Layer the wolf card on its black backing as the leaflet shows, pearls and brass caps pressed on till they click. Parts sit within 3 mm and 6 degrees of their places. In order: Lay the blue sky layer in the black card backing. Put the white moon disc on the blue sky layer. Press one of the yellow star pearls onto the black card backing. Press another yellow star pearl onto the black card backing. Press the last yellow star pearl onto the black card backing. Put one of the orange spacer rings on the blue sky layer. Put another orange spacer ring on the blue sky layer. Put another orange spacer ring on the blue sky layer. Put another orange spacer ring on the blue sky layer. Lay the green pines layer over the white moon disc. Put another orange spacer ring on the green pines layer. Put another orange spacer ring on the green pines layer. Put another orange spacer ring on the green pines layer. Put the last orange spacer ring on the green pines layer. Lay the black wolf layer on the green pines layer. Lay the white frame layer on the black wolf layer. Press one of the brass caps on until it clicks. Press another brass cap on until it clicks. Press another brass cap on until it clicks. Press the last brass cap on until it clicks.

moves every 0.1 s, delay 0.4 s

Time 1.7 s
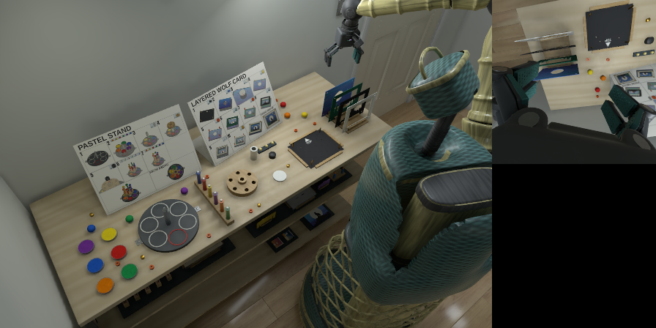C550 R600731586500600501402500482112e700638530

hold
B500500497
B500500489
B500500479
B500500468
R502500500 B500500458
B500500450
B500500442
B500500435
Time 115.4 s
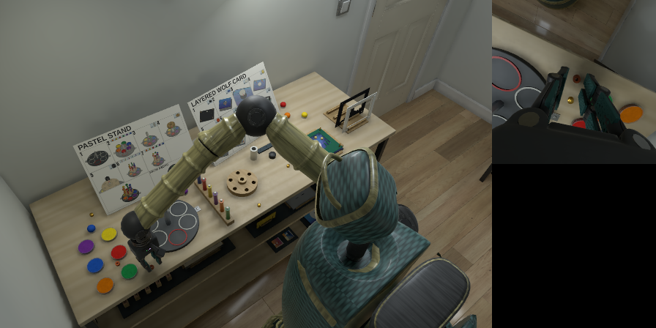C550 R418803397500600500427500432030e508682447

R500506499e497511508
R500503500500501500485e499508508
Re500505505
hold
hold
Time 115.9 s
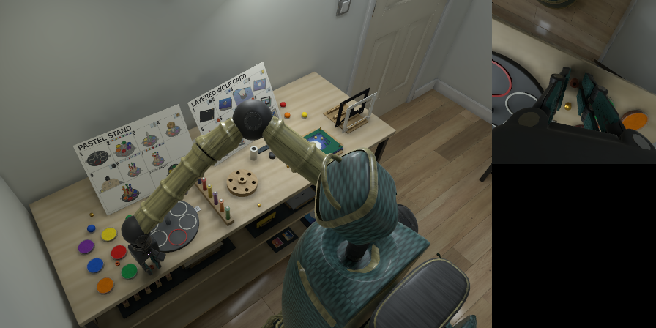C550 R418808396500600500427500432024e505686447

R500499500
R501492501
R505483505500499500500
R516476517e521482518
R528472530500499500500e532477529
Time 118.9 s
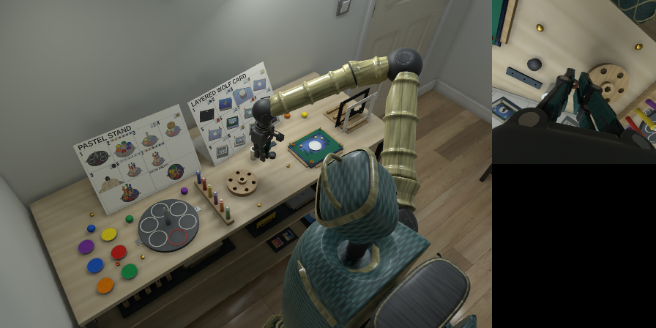C550 R519786508499600500436500423010e628682508

R512505514501499500500e510507500
R505503507e504501499
hold
R500500499
hold
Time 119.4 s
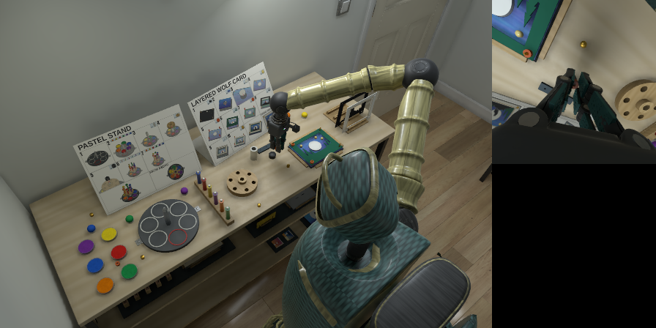C550 R534793525500600499437499422010e645693509

hold
hold
R499499499
hold
hold
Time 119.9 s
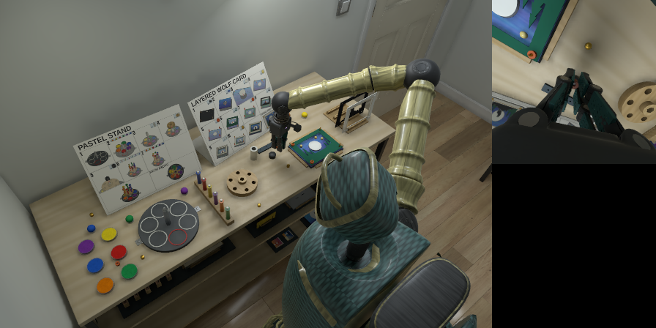C550 R535793526500600500438500422010e646693509

hold
B500500496
B500500483
R500500499 B500500465
R502500499 B500500450
B500500441
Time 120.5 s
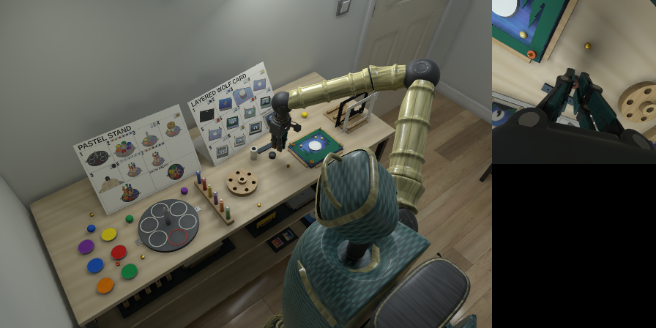C550 R535793526500600500438500422010e646693509

R501499500 B500500439
B500500443
B500500452
B500500466
B500500484
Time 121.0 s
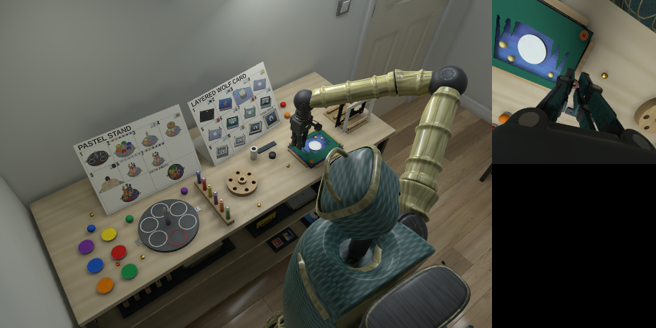C550 R561794530500600500427500431010e669693497

R497500500
hold
hold
hold
hold
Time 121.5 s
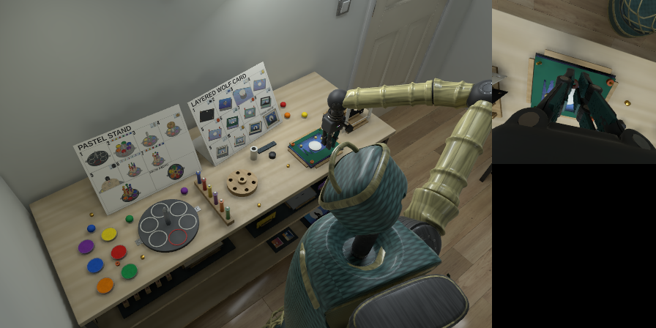C550 R589793530499600500418500443010e690693481

hold
R505500503500499500500
R513500507500497500500
R523501513500494500500
R531503517500492500500e521515492
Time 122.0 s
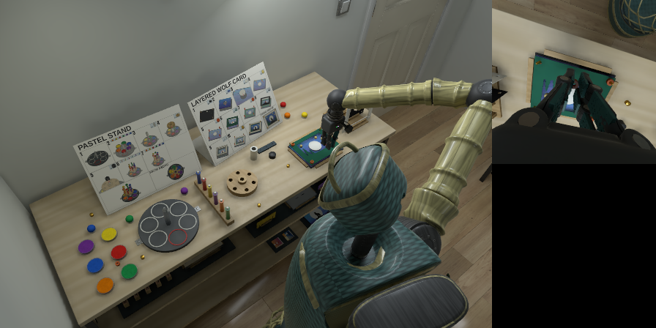C550 R589793530500600500418500443010e690693481

R531506517500493500500e520517493
R526509514500494500500e514513495
R515510509500496499500e507509498
R506509503
R502505500
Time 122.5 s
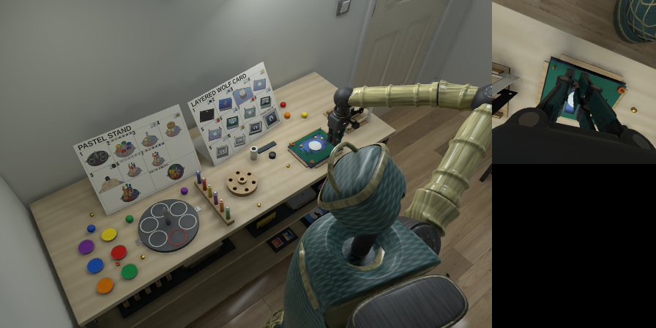C550 R598794536500600500423500437010e696697479

hold
hold
hold
R499503500
R498507501
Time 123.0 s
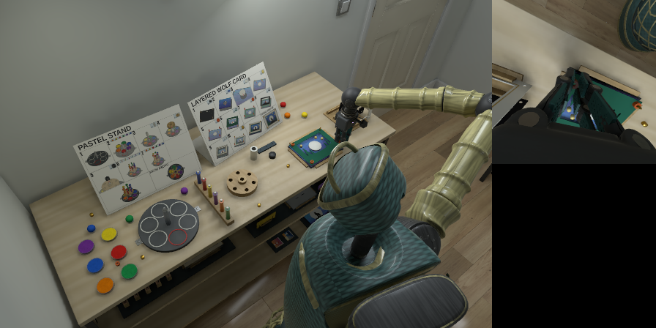C550 R606799540500600500427500432010e700702477

R498510501
R499510500
R499509500
R499507500
R500504500
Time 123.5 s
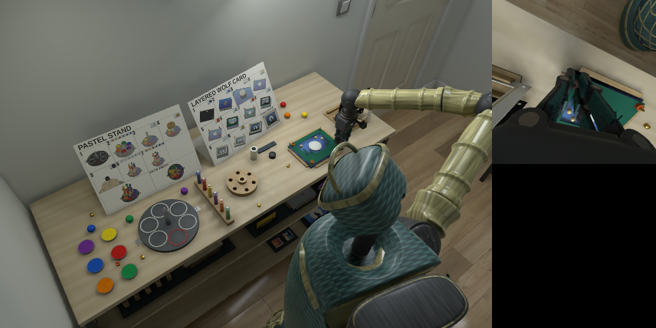C550 R606801540500600500427500432010e700702478

hold
hold
hold
hold
hold
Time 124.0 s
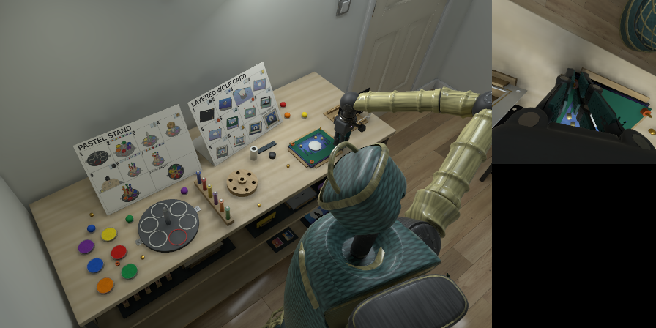C550 R606805540500600500426500432010e699703479

R501499499
hold
hold
hold
R500500500500500500508
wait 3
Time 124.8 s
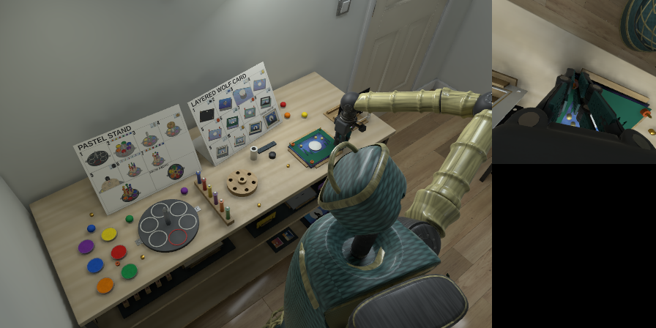C550 R606805540500600500427500432010e699703479

R499496499
R499489499
R493479499500503500510e499493498
R484468497500508500500e493486499
R472465494500515500500e483478502
R459469490500524499500e471472508
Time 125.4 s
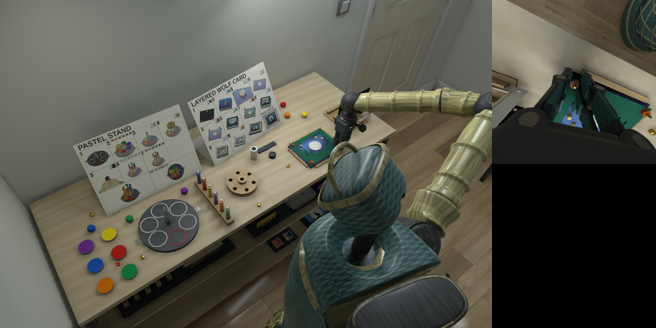C550 R606804540500600500427500432018e699703479

R451475489500529499500e462469511
R448478489500530500500e457468511
R451480488500529500500e458471508
R456482489500526500500e462475506
R463485492500521501500e468480504
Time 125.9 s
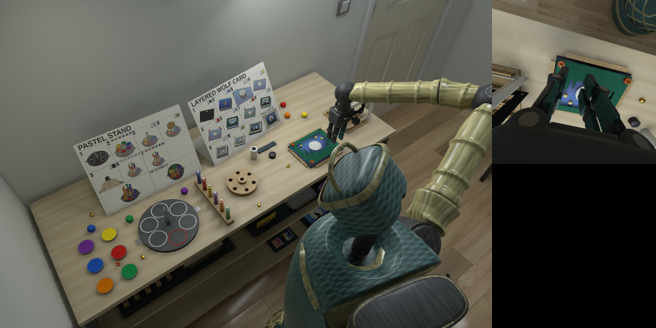C550 R594789538500600500413500451029e692693480

R469488494500517501500e474484502
R478491496500512501500e481490501
R487494497500508500500e489494500
R493497498500504500500e494497501
Re499499500
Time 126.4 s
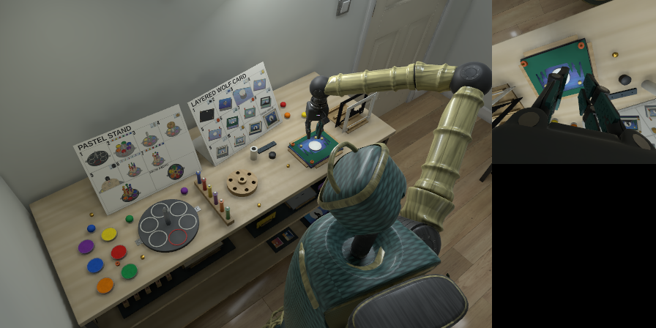C550 R569779532501600500400501500028e670678483

hold
hold
hold
B500500502
B500500511
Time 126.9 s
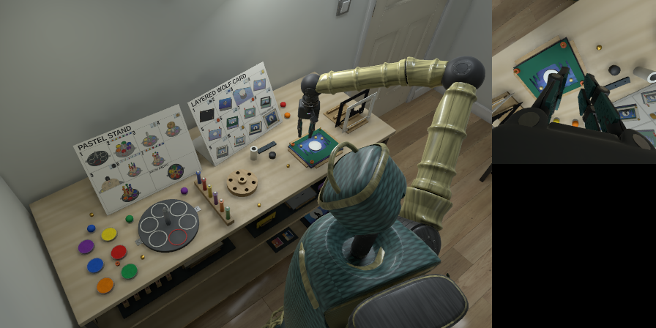C550 R562776530500600500401500514028e664674484

B500500523
R498500500 B500500535
B500500546
R498499499 B500500555
R498499499 B500500563
B500500569
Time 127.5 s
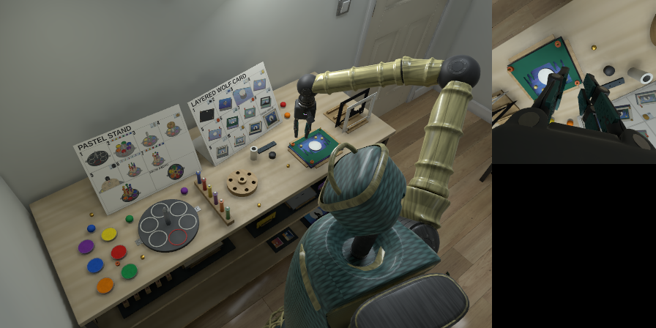C550 R556776530500600500400500510028e659674487

B500500573
R499500499 B500500576
B500500576
B500500573
B500500569
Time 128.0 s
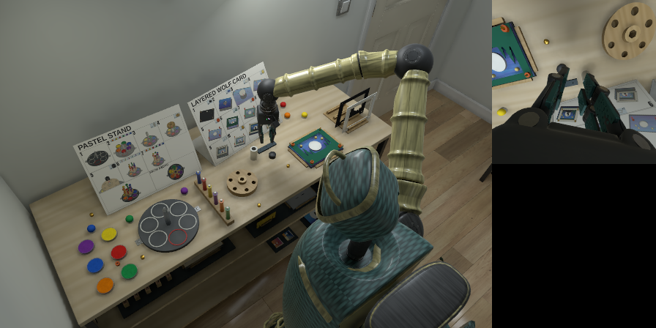C550 R517776521500600500401500488028e627674502

B500500564
B500500556
B500500546
R501499501 B500500535
B500500524
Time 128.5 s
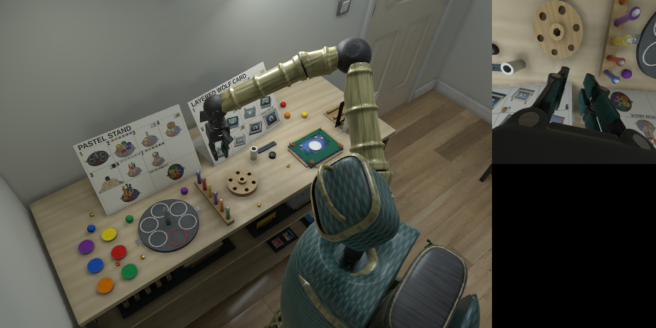C550 R471776497500600500408500461028e582674510

R502500501 B500500512
hold
hold
hold
hold
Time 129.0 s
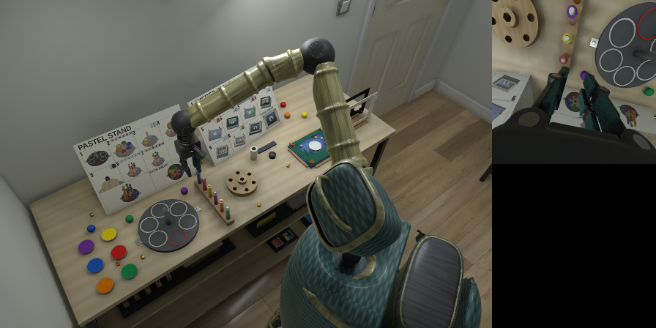C550 R448776479500600501416500447028e556674508

R495499493500502500500
R489497485500505500500
R479495473500508500500e474490484
R471492462500512500500e465488477
R465491454500514500500e458485469
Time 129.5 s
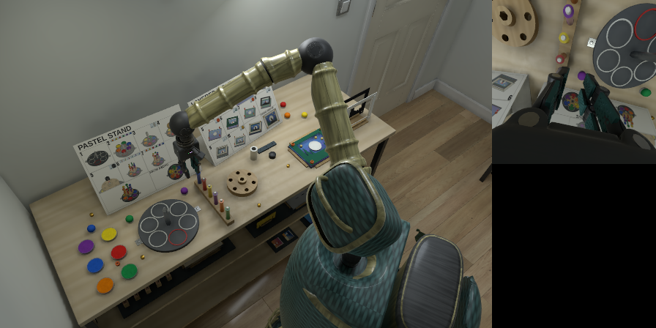C550 R448776478500600500416500446028e555674509

R462492450500515500500e455486464
R460494448500516500500e454488462
R460498448500516501500e454492460
R461504448500516501500e455496460
R462510449500516501500e454501459
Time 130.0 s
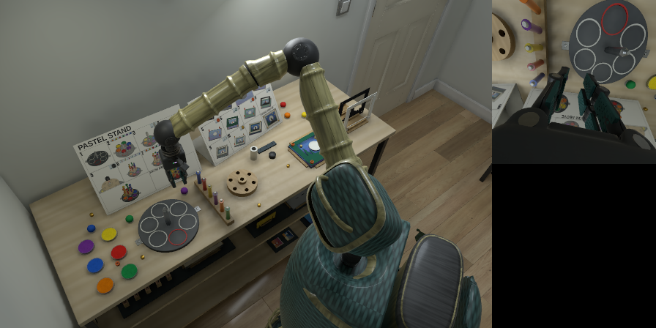C550 R435773462500600500407500462028e540668497

R462518451500515501500e454506459
R463525452499515501500e455511459
R465529454499515501500e456515460
R466531456500514501500e458518460
R467531457500514501500e461521460
